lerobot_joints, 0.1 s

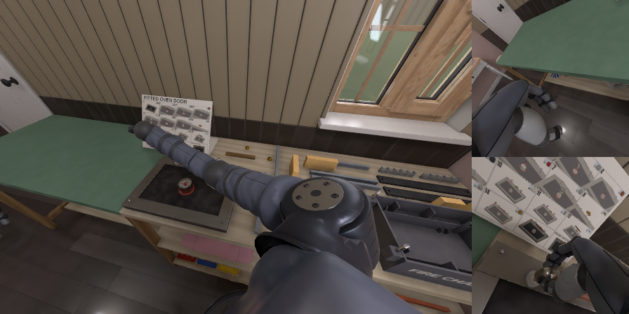R joints 58 12 -25 55 -9 -100 76, 695 -327 96, 0 0 -100, 30 -95 0, 16, tips 12 31 124, 23 63 125, 7 62 125, -10 43 56, -22 42 51. L joints 74 29 -63 61 59 -63 16, 737 209 154, 0 0 -100, -97 22 0, 29, tips 15 -24 125, 24 -69 125, 6 -69 126, -10 -40 66, -21 -39 60. Torso joints 658. Base. Head -51 42. Camera 102 -65 596, 47 -57 -67, -77 -63 0
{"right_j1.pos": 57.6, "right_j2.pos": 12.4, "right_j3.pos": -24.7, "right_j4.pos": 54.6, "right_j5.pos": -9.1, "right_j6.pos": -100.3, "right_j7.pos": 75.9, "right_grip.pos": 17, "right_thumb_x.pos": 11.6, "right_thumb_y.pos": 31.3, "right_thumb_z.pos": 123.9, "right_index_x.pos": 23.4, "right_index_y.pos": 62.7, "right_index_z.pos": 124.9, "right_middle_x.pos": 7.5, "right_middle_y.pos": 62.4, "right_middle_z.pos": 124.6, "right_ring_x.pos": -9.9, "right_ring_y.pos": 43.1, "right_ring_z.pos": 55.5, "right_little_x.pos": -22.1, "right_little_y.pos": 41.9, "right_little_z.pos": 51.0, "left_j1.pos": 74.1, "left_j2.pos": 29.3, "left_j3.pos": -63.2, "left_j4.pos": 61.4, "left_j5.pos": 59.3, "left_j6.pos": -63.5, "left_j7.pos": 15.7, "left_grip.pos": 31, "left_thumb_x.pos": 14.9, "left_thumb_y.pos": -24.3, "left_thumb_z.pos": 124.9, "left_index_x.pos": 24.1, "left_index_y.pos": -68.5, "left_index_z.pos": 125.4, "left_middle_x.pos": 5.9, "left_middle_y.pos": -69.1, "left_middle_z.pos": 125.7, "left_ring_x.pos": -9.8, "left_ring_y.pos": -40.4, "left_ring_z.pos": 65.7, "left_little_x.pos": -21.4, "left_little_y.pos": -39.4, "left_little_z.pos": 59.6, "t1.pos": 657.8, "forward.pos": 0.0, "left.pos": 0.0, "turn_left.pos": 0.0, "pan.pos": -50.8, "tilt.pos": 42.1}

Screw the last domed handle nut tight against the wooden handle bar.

{"right_j1.pos": 60.4, "right_j2.pos": 10.1, "right_j3.pos": -24.2, "right_j4.pos": 48.4, "right_j5.pos": -11.4, "right_j6.pos": -101.6, "right_j7.pos": 81.6, "right_grip.pos": 1, "right_thumb_x.pos": 26.4, "right_thumb_y.pos": 66.4, "right_thumb_z.pos": 106.9, "right_index_x.pos": 20.8, "right_index_y.pos": 46.8, "right_index_z.pos": 119.3, "right_middle_x.pos": 5.2, "right_middle_y.pos": 43.2, "right_middle_z.pos": 114.4, "right_ring_x.pos": -10.0, "right_ring_y.pos": 42.4, "right_ring_z.pos": 55.9, "right_little_x.pos": -21.5, "right_little_y.pos": 41.1, "right_little_z.pos": 51.4, "left_j1.pos": 74.1, "left_j2.pos": 29.1, "left_j3.pos": -63.2, "left_j4.pos": 61.2, "left_j5.pos": 59.3, "left_j6.pos": -63.4, "left_j7.pos": 15.5, "left_grip.pos": 31, "left_thumb_x.pos": 15.0, "left_thumb_y.pos": -24.0, "left_thumb_z.pos": 124.9, "left_index_x.pos": 24.1, "left_index_y.pos": -68.6, "left_index_z.pos": 125.4, "left_middle_x.pos": 5.9, "left_middle_y.pos": -69.1, "left_middle_z.pos": 125.7, "left_ring_x.pos": -9.8, "left_ring_y.pos": -39.8, "left_ring_z.pos": 64.9, "left_little_x.pos": -21.1, "left_little_y.pos": -38.9, "left_little_z.pos": 59.3, "t1.pos": 657.7, "forward.pos": 0.1, "left.pos": 0.0, "turn_left.pos": 0.0, "pan.pos": -50.7, "tilt.pos": 42.1}
